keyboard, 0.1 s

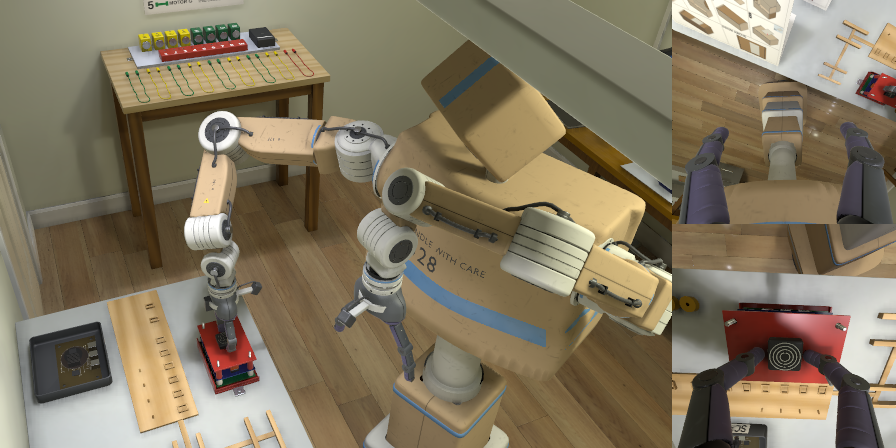R -188 1183 1058, 0 100 0, 41 0 -91, 45, tips 0 -31 146, 0 30 146. L 106 862 757, 0 100 0, -74 0 67, 126, tips 0 75 146, 0 -74 147. Base. Camera 2095, 3 62 78, 100 -5 0

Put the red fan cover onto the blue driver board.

R> r9 z2
